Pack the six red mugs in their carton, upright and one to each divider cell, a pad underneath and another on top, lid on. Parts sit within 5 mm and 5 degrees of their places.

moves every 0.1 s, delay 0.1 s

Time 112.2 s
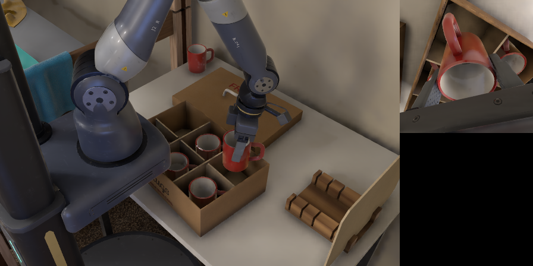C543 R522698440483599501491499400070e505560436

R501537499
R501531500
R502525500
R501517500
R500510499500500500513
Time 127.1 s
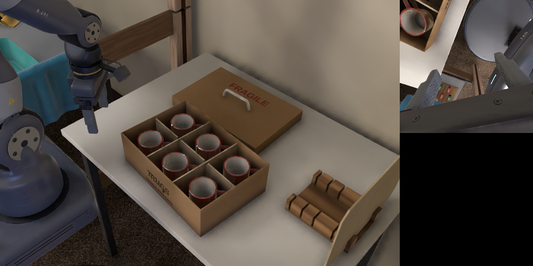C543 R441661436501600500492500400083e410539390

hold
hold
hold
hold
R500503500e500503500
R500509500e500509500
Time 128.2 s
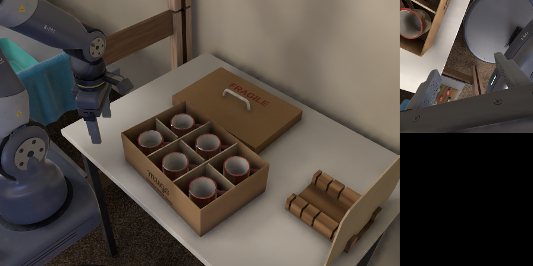C543 R441674435501600500492500400083e411550392

R501518500e499520498
R501519500e499521498
R500521499e500521499
R500520499e499521499
R500516500e497521496
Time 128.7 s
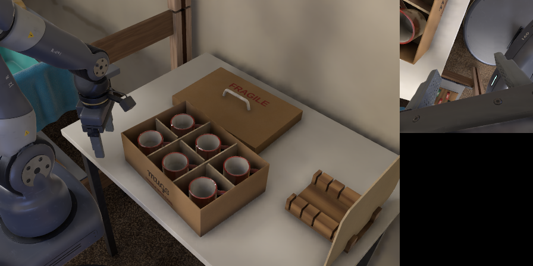C543 R441684435501600500492500400083e411561391

R501510500e496517494
hold
hold
hold
hold
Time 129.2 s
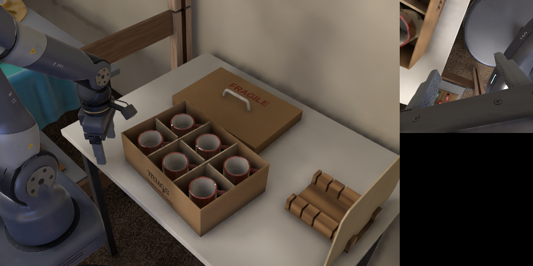C543 R441687436501600500492500400083e410565390

hold
R510499497502504501460
R522497495505509502460
R538494492507515502460
R550493489509520503460
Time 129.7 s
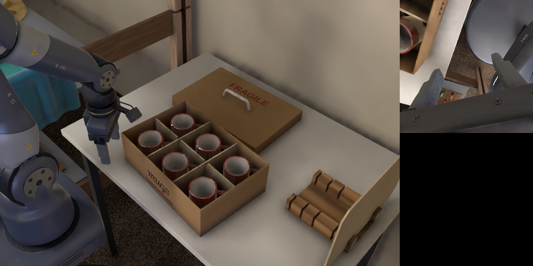C543 R447686434499600505483504402066e410565391

R558492487511523504463
R561491487512524504500
R562491487512525504500
R564491486512525503500
R564491486512525503500
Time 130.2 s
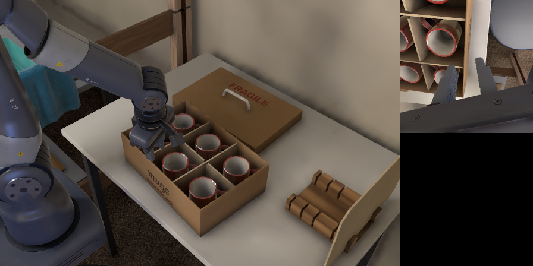C543 R479682428498596527442521421025e425567395

R563491486512525504500
R564490486512526504500
R564490486511525504500
R564490486512525504500
R564491486512525504500
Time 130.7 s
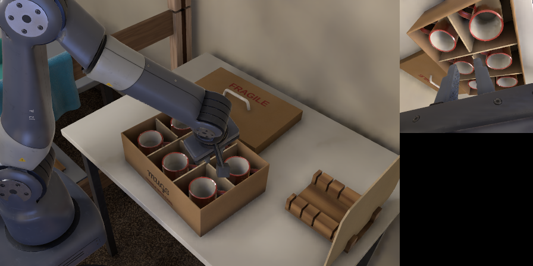C543 R514676420508588546412528462025e446572391

R564490485512525504500
R564490485512525504500
R564490485512525503500
R564490485512525503500
R564490485512525504500
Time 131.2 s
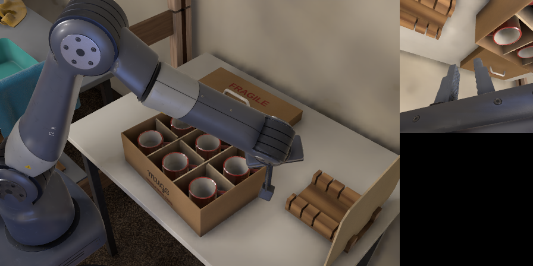C543 R549671412526577558403523512025e464583385

R564490485512525504500
R565489484512526504500
R564490484512526503500
R560493485511524503500
R552497487509520503500
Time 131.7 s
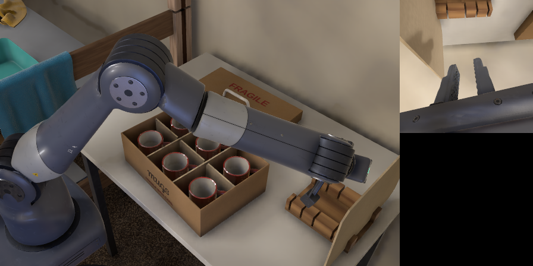C543 R583666403547567557419507558025e480598380

R534506492506514502500
R515514497503507500500
R503510501
R499504501
hold
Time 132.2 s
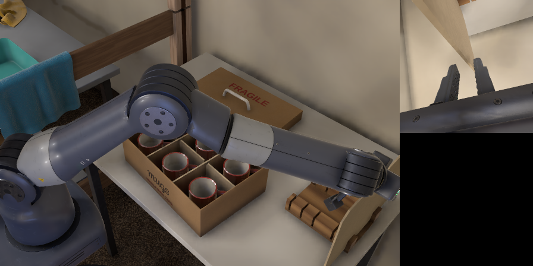C543 R596670400554564554429500571025e485605380

hold
R499498501500500500500
hold
R501500502
R504503506
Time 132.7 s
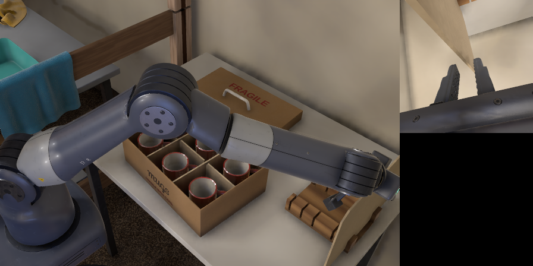C543 R596669400554564554429500571025e485605380

R507508510
R509511513
R509511512
R507509509
R504506505
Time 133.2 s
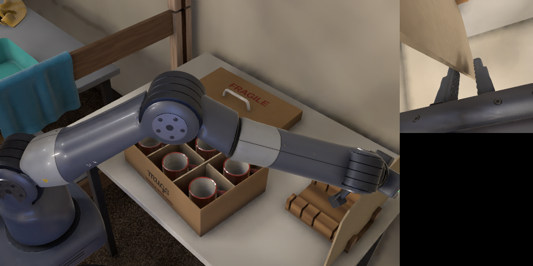C543 R601675406554564554429500571025e489611382

hold
hold
R499499500500500500476
hold
hold
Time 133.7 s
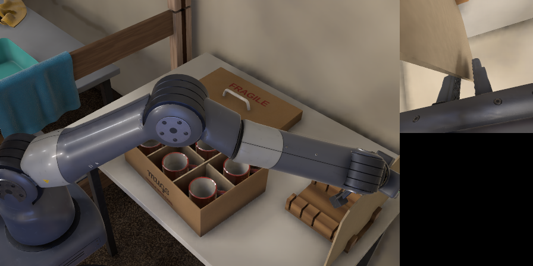C543 R602676406554564554429500571011e490612383

R499499501
hold
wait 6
R498498500
hold
hold
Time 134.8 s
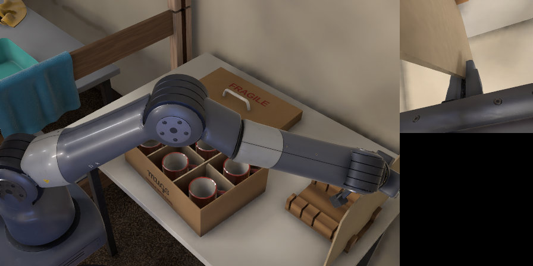C543 R601676407554564554429501571003e490612383

hold
R499490500
R499480500
R499471500
R498465501500499499500
R494456502500498498500
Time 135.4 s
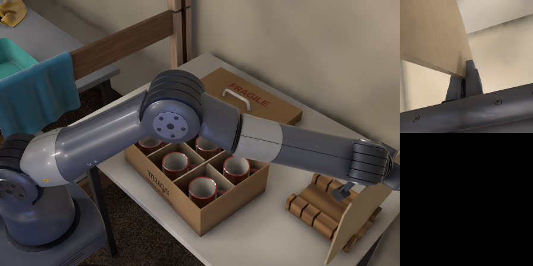C543 R601667407554564554429500571003e488608383

R488450503500496496500
R471460508500492490500
R455478513500487485500
R445495515499485482500
R443508515499484481500
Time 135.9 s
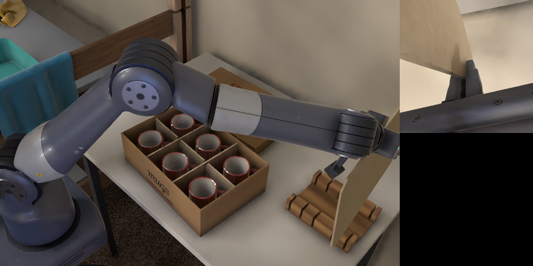C543 R587649411556555562421514559003e472590384

R442514516499483481500
R441516517499483481500
R442516517499483481500
R441516516499483480500
R442515516499483480500
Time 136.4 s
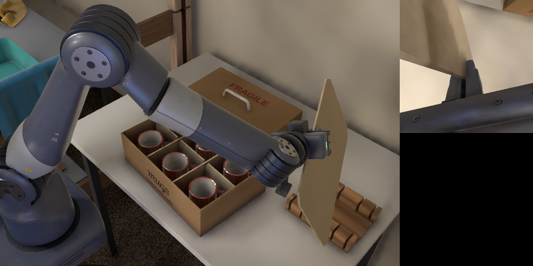C543 R556657420551536578417545534003e462581383

R441515516499483481500
R441516517499482481500
R441516517499482481500
R441517516499483481500
R439517516499483480500
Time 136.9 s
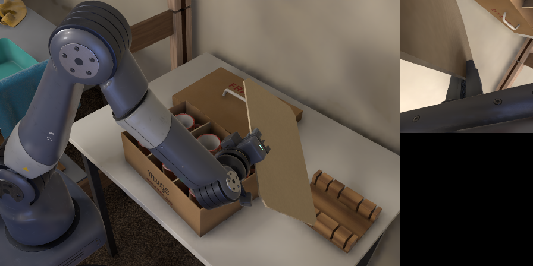C543 R524665428536521591433573509003e461581382

R439517516499482480500
R439517516499482481500
R439518515499482481500
R440518515499482481500
R446520514499484483500
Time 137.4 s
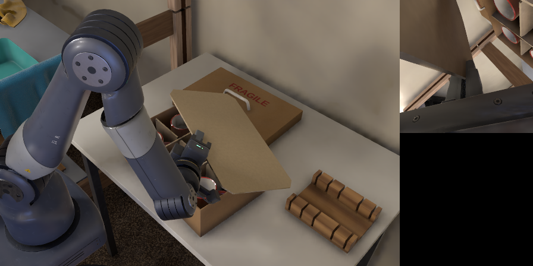C543 R492674436513514598464593492003e467585382

R454522511499486485500
R469523507499491490500
R486520503499495496500
R495512501500498499500
hold
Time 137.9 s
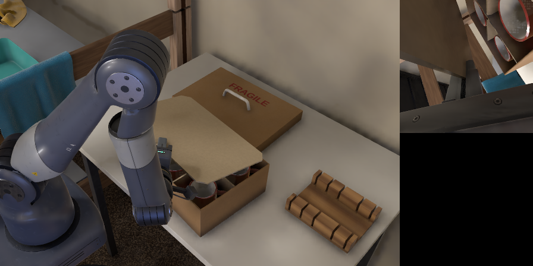C543 R475686440499514599484598486003e476594382

hold
hold
hold
R500500500
R501500500
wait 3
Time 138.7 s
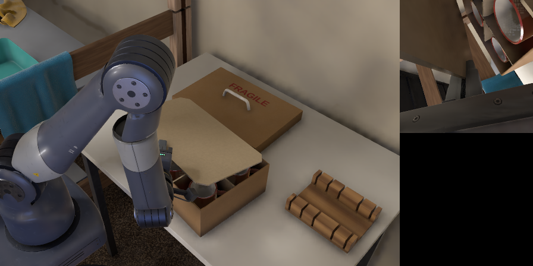C543 R475686440499514599484598486003e476594382

R500504499500500499500
R500509499501500499500
R500511499501500499500
R500511500501499498500
R500510500501499498500
R499509500501500499500
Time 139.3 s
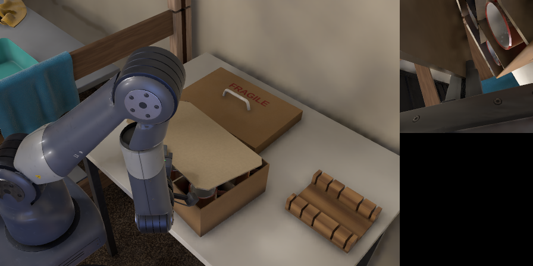C543 R476691440498512599486598488003e482600381

R499509500501501498500
R500508500501500498500
R500505500
hold
hold
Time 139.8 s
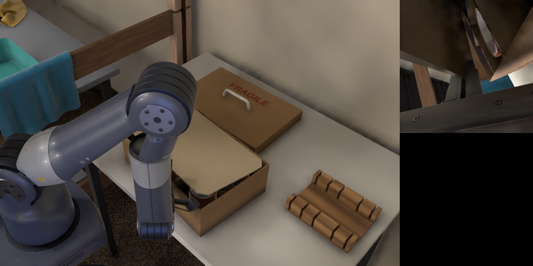C543 R476695440499511599488599489003e485605380

hold
hold
R500500500501500500525
hold
hold
R499499500
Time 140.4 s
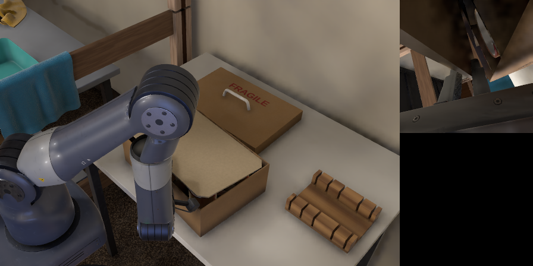C543 R476695440499510600488599490026e486606380

hold
hold
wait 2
R500500500498500503500
R500500500495501506500
R499500500492501509500
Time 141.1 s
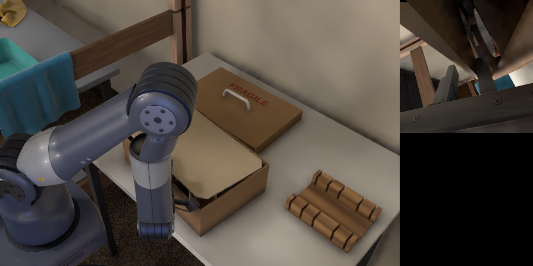C543 R476695440499513599484598487028e484603381

R499501500490500511500
R499501500489499514500
R499501500488500515500
R499501499488500515500
R499500499488500514500
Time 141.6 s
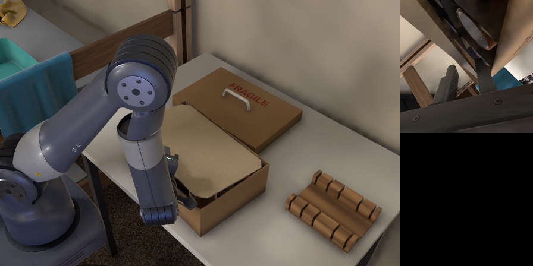C543 R475695440493533594460586467028e475592385

R497499497490500511500
R494497495492500509500
R492494493493500508500
R490491492494500507500
R489489491497500505500
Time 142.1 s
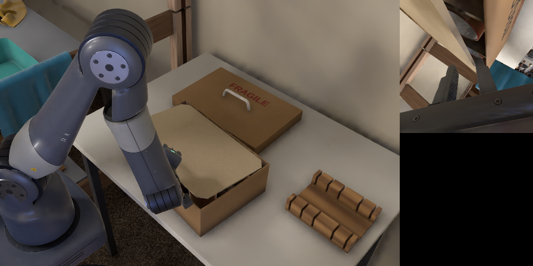C543 R472693437486545588447571455028e466584386

R490488492499500502500
R494492495
hold
hold
hold
R501489501
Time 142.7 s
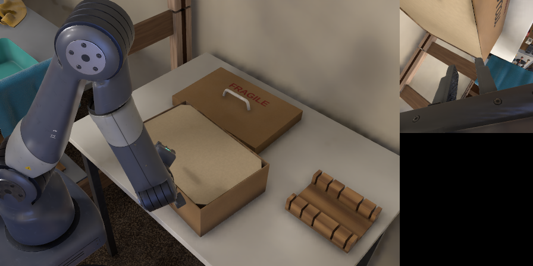C543 R469690435485546588445570454028e461581385

R503480505499500500497
R512483519494502499500
R523493535490504498500
R530503546487505497500
R533510549486506497500
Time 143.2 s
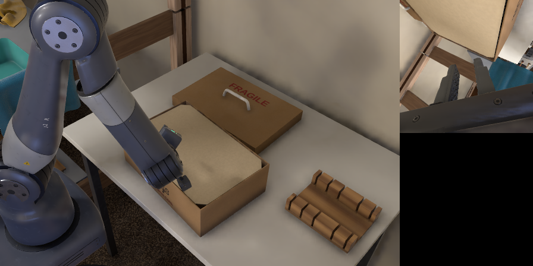C543 R476684446489555583445566449025e450574396

R535513551485506497500
R535514551485506497500
R535513551485506497500
R535513551486506496500
R535513551486506496500
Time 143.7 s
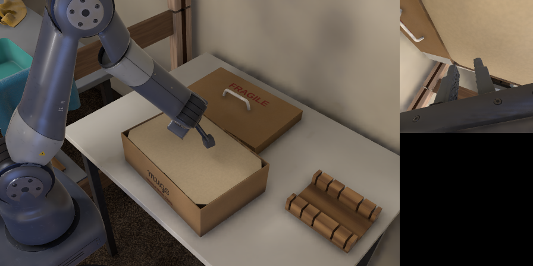C543 R494691473500576565442553438025e452579414

R535513551485506497500
R535512551485506497500
R534512551486506496500
R534513550486506496500
R534513550485506496500
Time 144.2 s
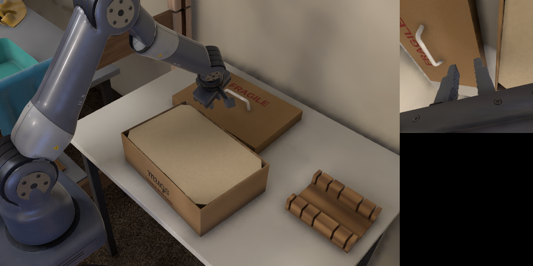C543 R513697501511590542438539432025e459593436

R532512546486505497500
R529511540488505497500
R520513527491504498500
R510514514495502498500
R505509505
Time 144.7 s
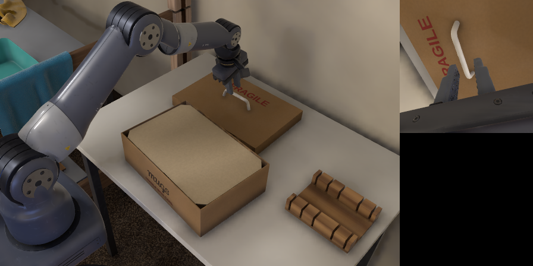C543 R527704522517597520433526431025e465617452

hold
hold
hold
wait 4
R502508501
R503517502500500500496
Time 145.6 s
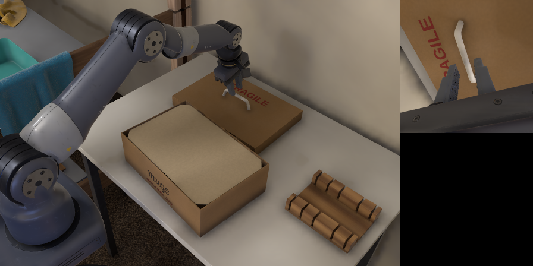C543 R528706523518596519433527431025e466619453

R504521503
R503518503500500500496
R502511501
R500503500500500500497
hold
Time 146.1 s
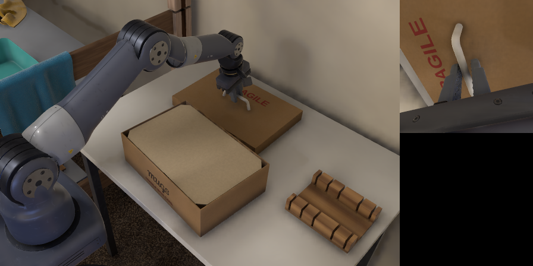C543 R529715525518597519433526430014e467625455

R500499499500500500496
hold
R500500499500500500497
hold
hold
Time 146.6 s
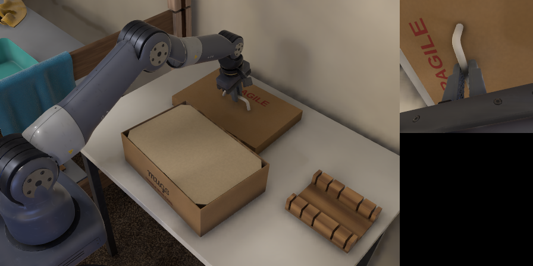C543 R529715525518597519433526430009e468626455

hold
R500490499
R500478500
R500461500
R500450499
R499442497
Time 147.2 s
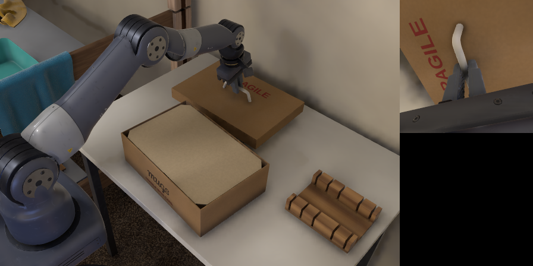C543 R529697525518597518433526430009e466619453

R497443492
R489454477500501500500
R480471460500502500500
R475485449500502500500
R473495445500502500500
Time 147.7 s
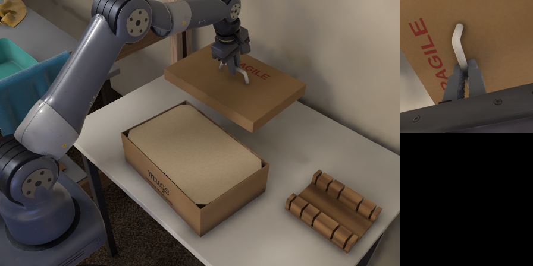C543 R522680510519596518432526432009e457596441

R473500444500502500500
R472501443500502500500
R472501443499502501500
R472500444499502501500
R472500444499503500500
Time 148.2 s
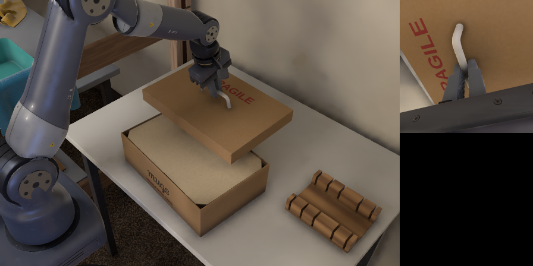C543 R508681480520596518429527434009e445578422

R472500444500503500500
R475500448
R478502454499502501500
R484507469
R491510483
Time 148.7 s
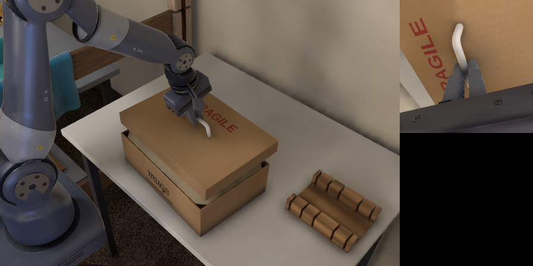C543 R495683454520596517427526437009e434570408

R497507493
R499503497
hold
hold
hold
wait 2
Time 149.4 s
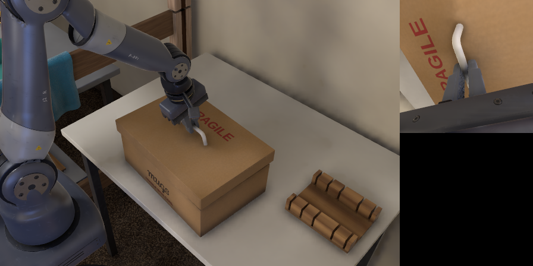C543 R495685453520597516427526437009e434570408

R500500501
hold
R500499500
hold
R500499499
R500501499
R500504498501501500500
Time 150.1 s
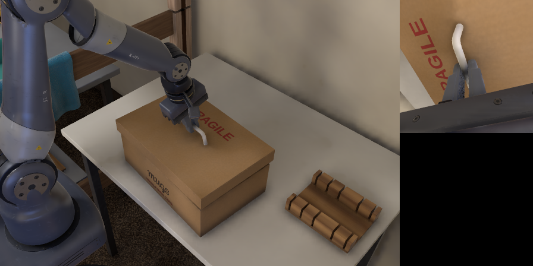C543 R495685453520597517427526437009e434570408

R500507498
R500507498
R500506499
R499506499
R499504499
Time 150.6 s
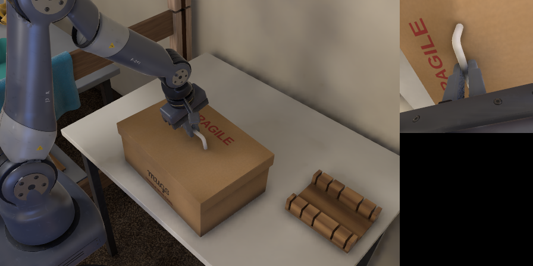C543 R495689453520596517426526438009e436571409

hold
hold
R500505500
R500511500
R500514500
R500513500
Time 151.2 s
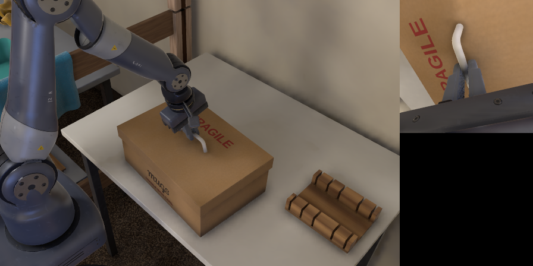C543 R495692453520596517426526438009e439572411

R500511499
R500508499499500500525
hold
hold
hold
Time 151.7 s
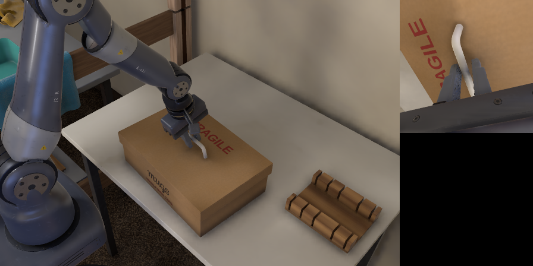C543 R495697453520597516426526438028e442574413

hold
hold
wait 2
R498492498501500500540
R496483497501500500540
R494473495500500500540
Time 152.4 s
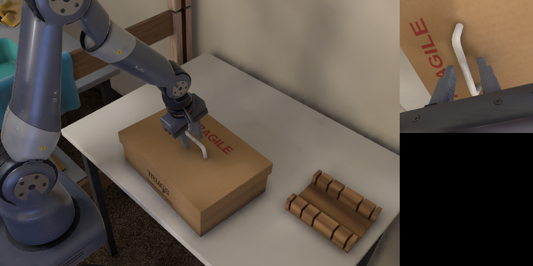C543 R494692452520596517426526438048e439572411

R492467493499500500540
R488462490500500500540
R484462488500500500540
R483463487500500500539
R483466487
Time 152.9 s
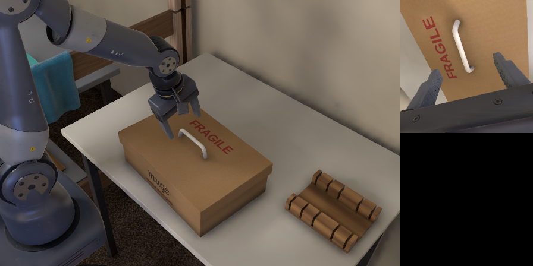C543 R487674447520596517426526438089e421566398

R487475490
R492484494
R496492497
hold
hold
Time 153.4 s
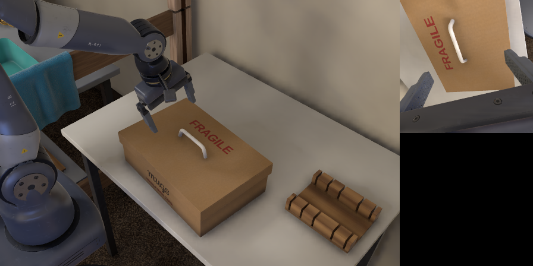C543 R483666444520596517426526438110e413565393

hold
hold
hold
hold
hold
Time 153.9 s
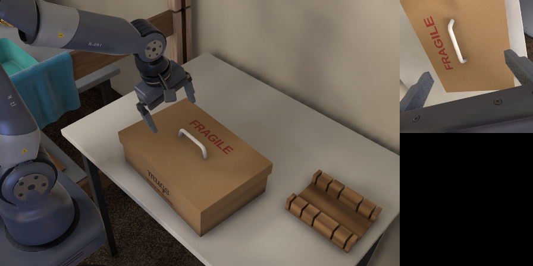C543 R483666444520597516426526438110e413565393

hold
hold
hold
hold
hold
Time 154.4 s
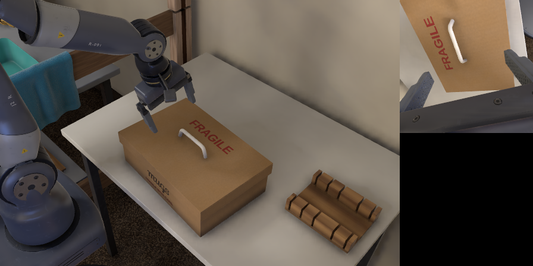C543 R483666444520597516426526438110e413565393

done
